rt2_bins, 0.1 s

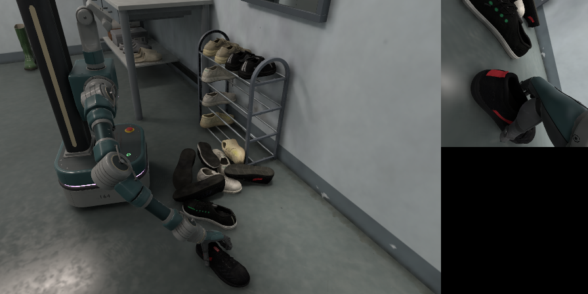R 443 -573 37, 22 -36 -91, 80 60 -4, 96, tips 12 -12 123, 21 104 125, 4 98 126, -13 98 122, -27 95 107. Base. Camera 274 -1282 1057, 20 80 -57, 97 -22 2

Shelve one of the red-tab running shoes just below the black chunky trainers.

0 125 131 127 121 122 126 0 128 128 128 128 128 128 128 128 128 128 128 128 128 128 128 128 128 128
